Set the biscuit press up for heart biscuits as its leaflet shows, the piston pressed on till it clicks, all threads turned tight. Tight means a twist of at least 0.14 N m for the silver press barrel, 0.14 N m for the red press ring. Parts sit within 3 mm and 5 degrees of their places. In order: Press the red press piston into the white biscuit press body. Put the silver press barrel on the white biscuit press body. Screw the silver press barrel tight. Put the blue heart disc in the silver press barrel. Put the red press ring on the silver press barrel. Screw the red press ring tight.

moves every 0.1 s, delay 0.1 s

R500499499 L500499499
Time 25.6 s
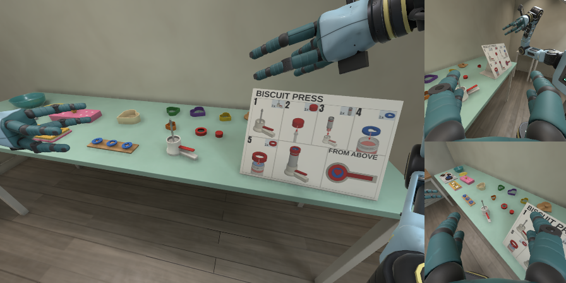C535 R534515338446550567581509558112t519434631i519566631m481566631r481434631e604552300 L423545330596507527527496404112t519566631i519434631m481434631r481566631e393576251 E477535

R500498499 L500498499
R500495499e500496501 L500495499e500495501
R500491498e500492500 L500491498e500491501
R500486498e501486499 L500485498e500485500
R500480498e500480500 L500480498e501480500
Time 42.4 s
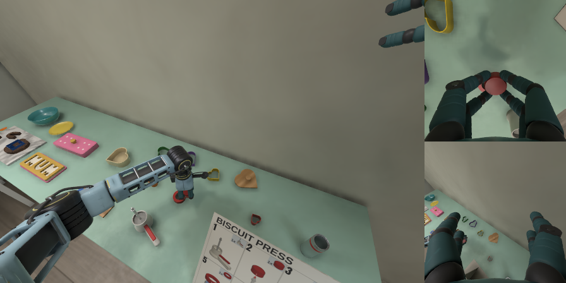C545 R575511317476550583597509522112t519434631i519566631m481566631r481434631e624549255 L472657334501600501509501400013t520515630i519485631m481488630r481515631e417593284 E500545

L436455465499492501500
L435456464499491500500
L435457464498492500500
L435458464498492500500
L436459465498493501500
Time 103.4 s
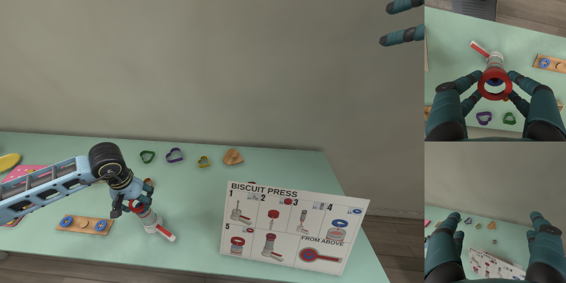C545 R575511317477550583597509522112t519434631i519566631m481566631r481434631e624549256 L439631310500600500400500491039t519527630i519472631m481472631r481528631e380572261 E500545

L500517499500500500500
L500512498
L500507498
hold
L499501499
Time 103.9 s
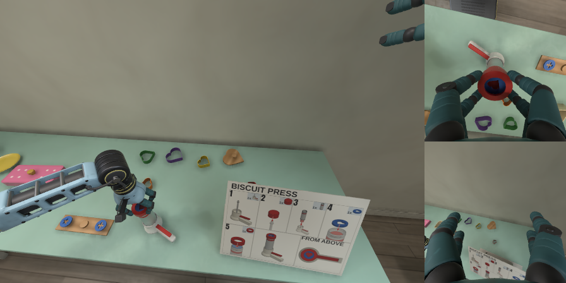C545 R575511317477550583597509522112t519434631i519566631m481566631r481434631e624549256 L439637310500600500400500491039t519527630i519472631m481472631r481528631e381574260 E500545

hold
hold
L499502499500523500500t499477492i501535485m501535485r501465485e500496502
L499504499500547500500t499476492i501536484m501537484r501464484
L499505499500566500500i501536484r501463484
L499506500500575500500i501536484m501537483r501464484
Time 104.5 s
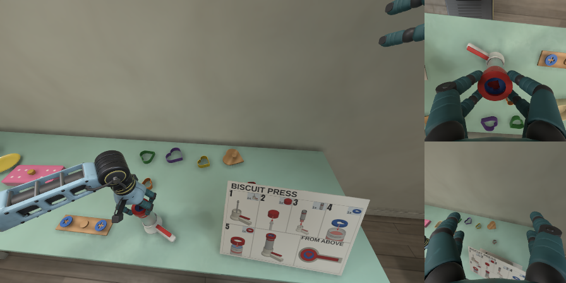C545 R575511317477550583597509522112t519434631i519566631m481566631r481434631e624549256 L439637310500600500400500508038t519527630i519472631m481472631r481527630e381573261 E500545

L499506500500578500500
L499506500499579500500
L499506500499580500500
L500506500500580500500
L500506500500580500500
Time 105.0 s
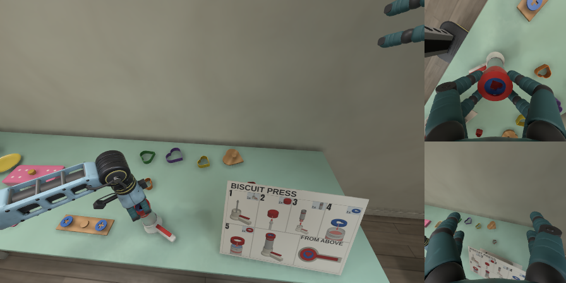C545 R575511318477550584597509522112t519434631i519566631m481566631r481434631e624549256 L439638311500600500463500593038t519527630i519472630m481472630r481527630e381572262 E500545

L499506499500580500500
L500506499500580500500e500496503
L500506500500580499500e500495503
L500506499500580499500
L500506499499580499500
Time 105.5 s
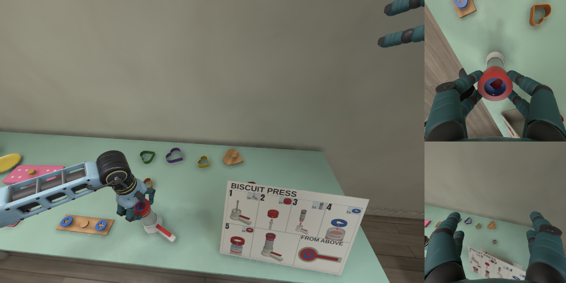C545 R575511318477550583597509522112t519434631i519566631m481566631r481434631e624549256 L439638311500600500563500578038t519527630i519472630m481472630r481527630e380570263 E500545

L500506499500580500500
L500506499500580500500
L500506499500580499500
L500506499500580499500
L500506499499580499500i501536484m501537484r501464484
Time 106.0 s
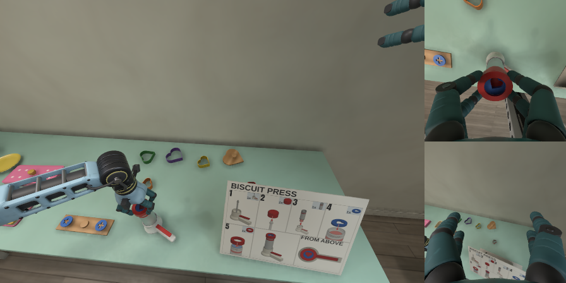C545 R575511318477550583597509522112t519434631i519566631m481566631r481434631e624549256 L439638310500600500599500484038t519527630i519472630m481472630r481527630e380569264 E500545

L500506499500580499500i501536484m501537484r501464484
L500506499499580499500i501536484m501537484r501464484
L499506499500580499500i501536484m501537483r501464484e501496503
L499506499499580499500i501536484m501537483r501464484e500495503
L499506499500580499500i501536484m501537484r501464484
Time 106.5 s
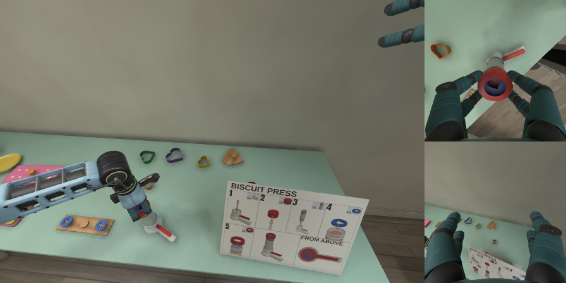C545 R575511318477550583597509522112t519434631i519566631m481566631r481434631e624549256 L439638310500600500545500411038t519527630i519473630m481472630r481527630e380568264 E500545

L499506499499580500500i501536484m501537484r501464484
L499505499500576500500t499482495i501528490m501529490r501471490
L499502499499557500500t500494499i500510498m500510498r500490498
L499500499t500501500i500499500m500499500r500501500
L499499499t500503500i500497500m500497500r500503500
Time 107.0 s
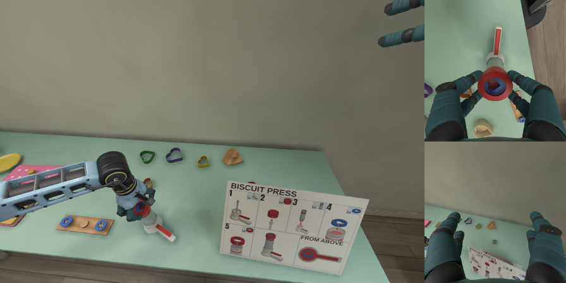C545 R575511318477550583597509522112t519434631i519566631m481566631r481434631e624549257 L439638310500600500449500414039t519527630i519472630m481472631r481528631e380567264 E500545

L500499500t500505500i500496500m500496500r500504500
Lt499507500i500494500m500494500r500506500
Li500494500m500494500
Li500496500m500497500
Li500499500
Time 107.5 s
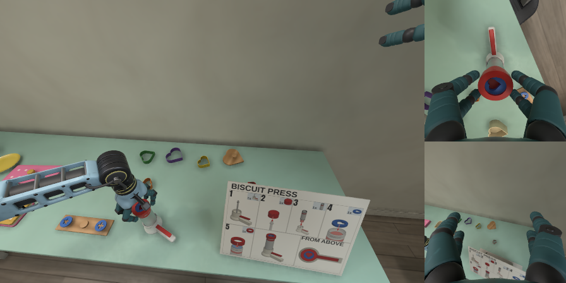C545 R575511317477550583597509522112t519434631i519566631m481566631r481434631e624549256 L439638310500600499439499421053t519535630i519466631m481466631r481534631e381566264 E500545

L500500499t500500501
hold
L500500499500497500500
L499500499500477500500
L499500499501454500500
L499500499501436500500
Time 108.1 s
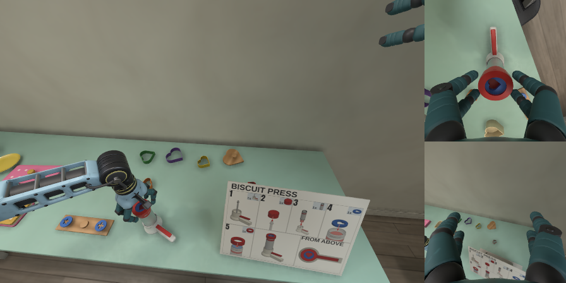C545 R575511317477550583597509522112t519434631i519566631m481566631r481434631e624549256 L439638310500600499447499415055t518536631i519464631m481465631r481536631e381567264 E500545

L500500498500426500500
L500500499500423500500
L500500499500421500500
L500500499500421501500e500501500
L500500499500421501500
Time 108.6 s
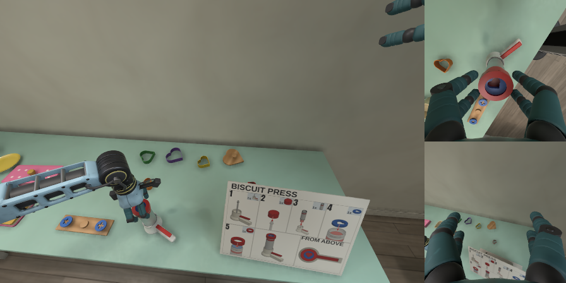C545 R575511317477550583597509522112t519434631i519566631m481566631r481434631e624549256 L439638310500600500541500409055t518536631i519464631m481465631r481536631e381568263 E500545

L500500498500421501500
L500500498500421501500
L500499498501421500500
L500499499501421500500
L500500499501421501500
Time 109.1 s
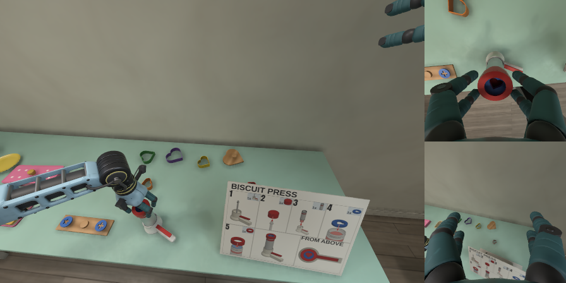C545 R575511317477550583597509522112t519434631i519566631m481566631r481434631e624549256 L439638310500600500599500490055t518536631i519464631m481465631r481536631e381569263 E500545

L499500500500421501500
L499500499500421501500
L500500499500421500500e500501500
L500500499500421500500
L500499499500421500500
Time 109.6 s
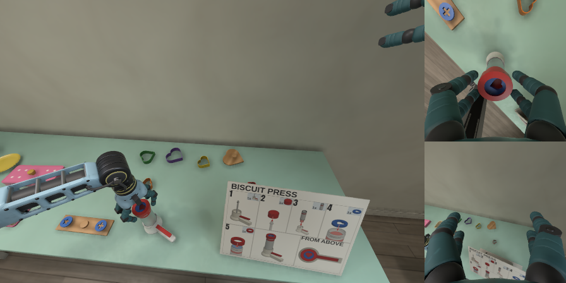C545 R575511317477550583597509522112t519434631i519566631m481566631r481434631e624549256 L439638310500600500559500581055t518536631i519464631m481465631r481536631e381571262 E500545

L500499499500420501500
L500500499500420501500
L500500499500421501500
L500500499500421500500
L500500499500421500500
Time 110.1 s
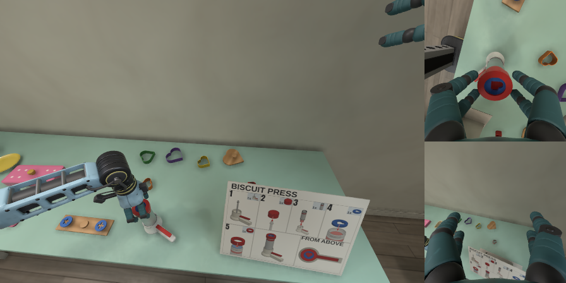C545 R575511317477550583597509522112t519434631i519566631m481566631r481434631e624549256 L439638310500600500459500591055t518536631i519464631m481465631r481536631e381572262 E500545

L499500499500421500500
L499500499500421501500e501503500
L499500499500423501500
L500499499500434500500
L500499499500449500500t500495500i500505501m500505501r500495501
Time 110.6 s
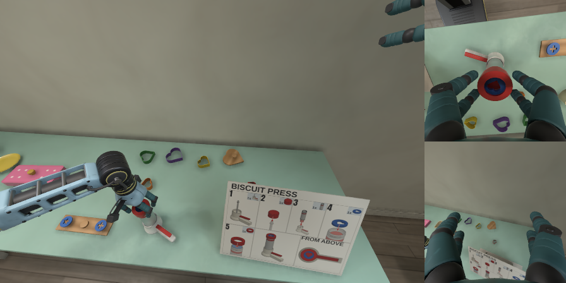C545 R575511317477550583597509522112t519434631i519566631m481566631r481434631e624549256 L439638310500600500401500511055t518536631i519464631m481465631r481536631e381573261 E500545

L500500499500468500500
Lt500495499i500505500m500505500r500495500
Lt500495500i500505500m500505500r500495500
Lt500495500i500505500m500505500r500495500
Lt500499500i500502500m500502500r500498500
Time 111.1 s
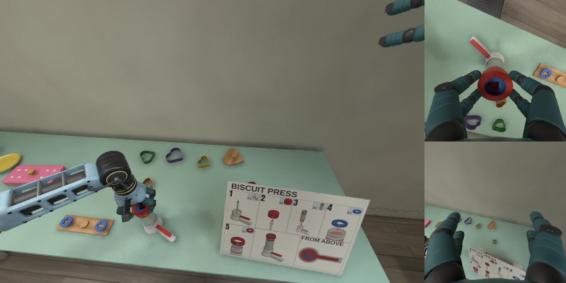C545 R575511317477550583597509522112t519434631i519566631m481566631r481434631e624549256 L439638310500600499403500474044t518530631i519469631m481470631r481530631e381574261 E500545

Lt500490497i500516496m500516496r500484496
Lt500480493i500531489m500530489r500470489
Lt500474491i500539483m500539483r500461483
Lr500463484
L500500499500504500500r500464484
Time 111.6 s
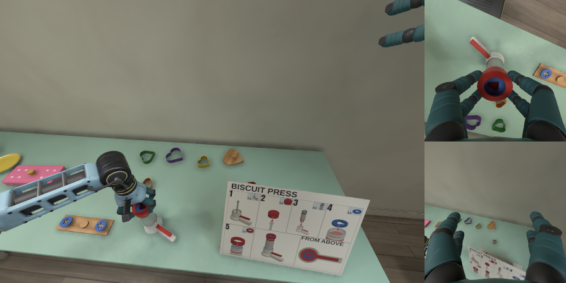C545 R575511317477550583597509522112t519434631i519566631m481566631r481434631e624549256 L439638310500600499403500474040t519527630i519471631m481472631r481527631e381574261 E500545

L500501499500524500500
L500503499500547500500
L500504499500566500500
L500506499500576499500
L500506499500580499500
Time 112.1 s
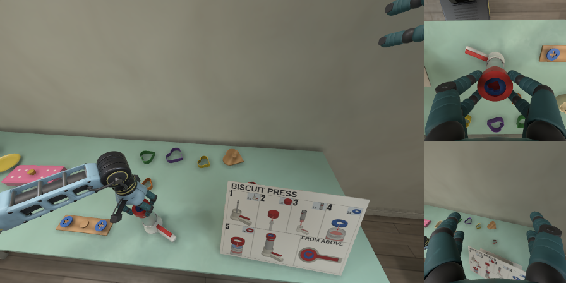C545 R575511317477550583597509522112t519434631i519566631m481566631r481434631e624549256 L439639310500600500405500531040t519527630i519472631m481472631r481527631e381574262 E500545

L500506499500582499500e500495503
L499505499500582500500
L499505499500582500500
L499505499500582500500
L499505498500583500500
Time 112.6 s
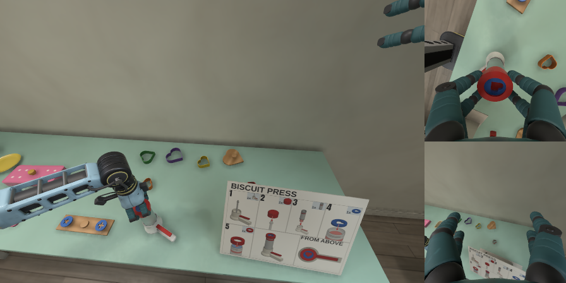C545 R575511318477550583597509522112t519434631i519566631m481566631r481434631e624549256 L439639310500600500482500598039t519527630i519472631m481472631r481527631e381572263 E500545

L499505499500583500500
L499505499500582499500
L499505499500582499500
L499505499500582499500
L499505499500582500500
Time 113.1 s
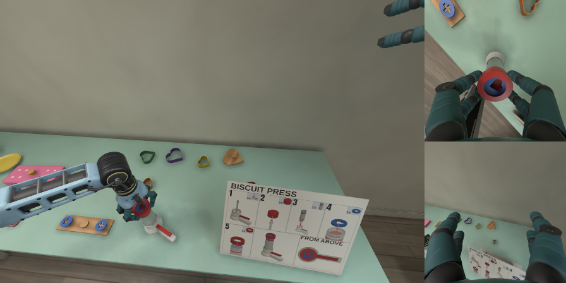C545 R575511318477550583597509522112t519434631i519566631m481566631r481434631e624549256 L439639310500600500572500570039t519527630i519472631m481472631r481527631e381571263 E500545

L499505499500582500500e500495503
L499505499500582500500
L499505499499583499500
L499505499499583499500
L499505499499582499500
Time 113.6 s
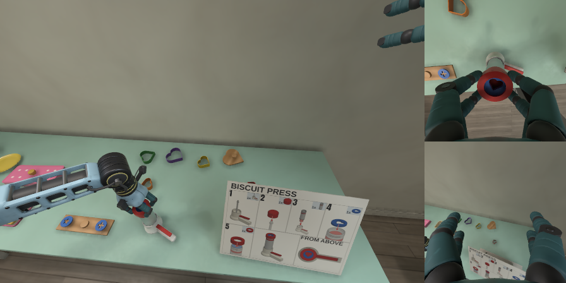C545 R575511318477550583597509522112t519434631i519566631m481566631r481434631e624549256 L439639310500600500591500459039t519527630i519472631m481472631r481527631e381569264 E500545

L499505499500582499500
L499505499500582500500
L499505499500582500500
L499505499499582500500
L499505499499583500500
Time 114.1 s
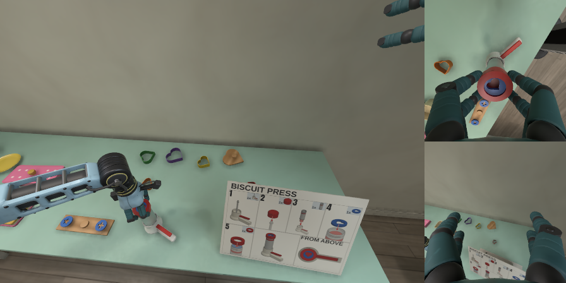C545 R575511318477550583597509522112t519434631i519566631m481566631r481434631e624549256 L439639310500600500517500402039t519527630i519472631m481472631r481527631e380568264 E500545

L500505499499579500500t499482495i501529489m501529489r501472490e501497504
L500502499499558500500t500494499i500510498m500510498r500490498e500494504
L500499499499535500500t500501500i500499500m500499500r500501500
Lt500503500i500497500m500497500r500503500
L500499499500502500500t500504500i500496500m500495500r500504500
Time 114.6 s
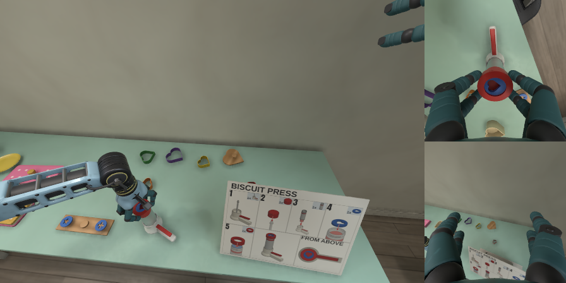C545 R575511318477550583597509522112t519434631i519566631m481566631r481434631e624549256 L439639310500600500440500420043t520529630i519470631m481471631r481529631e381566265 E500545

L500499499500477500500t499506500i500494500m500493500r500506500
L500499499500452500500t499506500r500506500
L500499498500433500500t499503500i500497500m500497500r500504500
L499500499500423500500t500501501r500501500
L499500499500419501500
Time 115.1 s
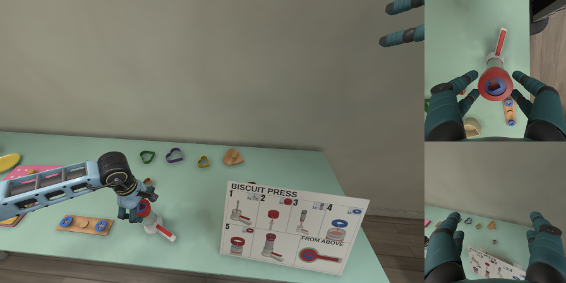C545 R575511317477550583597509522112t519434631i519566631m481566631r481434631e624549256 L439639310500600499481499402056t519536630i519464631m481464631r481536631e381566264 E500545

L499500499500418501500
L500500499500417501500
L500500499501420501500
L500500499501432500500
L500499499501448500500t500495500i500505500m500505500r500495500
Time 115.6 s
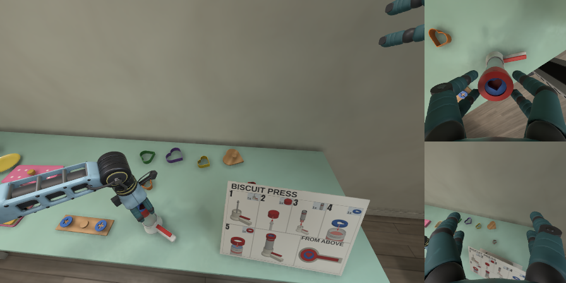C545 R575511317477550583597509522112t519434631i519566631m481566631r481434631e624549256 L439639310500600499583500444056t519536631i519464631m481464631r481536631e381568263 E500545

L500500498500467500500
Lt500495500m500505500r500495500
L500501499t500495500i500505500m500505500r500495500
Lt500495500i500505500m500505500r500495500
Lt500499500i500501500m500505500r500499500
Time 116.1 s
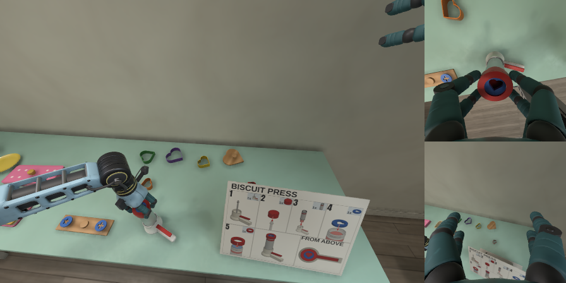C545 R575511317477550583597509522112t519434631i519566631m481566631r481434631e624549256 L439639310500600499595500470044t519529631i519470631m481470631r481530631e381569263 E500545

Lt500491497i500513497m500514497r500487497
Lt500481494i500528491m500528491r500472491
Lt500473490i500538484m500538483r500461483
L499500499500504500500t500472489i500541481m500541480r500459480
L499503499501522500500t499471488i500543478m500544477r500457478
L499506499501544500500t499471488i500544477m500544476r500457477
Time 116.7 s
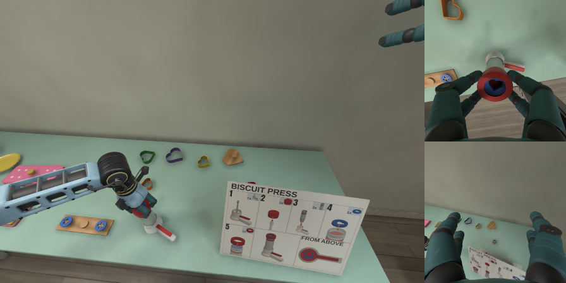C545 R575511317477550583597509522112t519434631i519566631m481566631r481434631e624549256 L439639310500600499595500468038t520527630i519472630m481472631r481527631e381569263 E500545

L500508499500561499500
L500509499500570499500e501496504
L499509499499574499500e501497504
L499509499499573499500e501498503
L499508499499560499500e501500502
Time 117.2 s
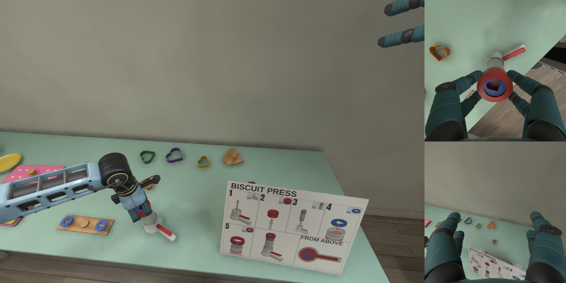C545 R575511318477550584597509522112t519434631i519566631m481566631r481434631e624549257 L439640311500600500534500406038t520526630i519472630m481473631r481527630e381568265 E500545

L500508499499544499500
L500508499499531499500
L500508499499524500500
L500508499499521500500
L500508499499521500500
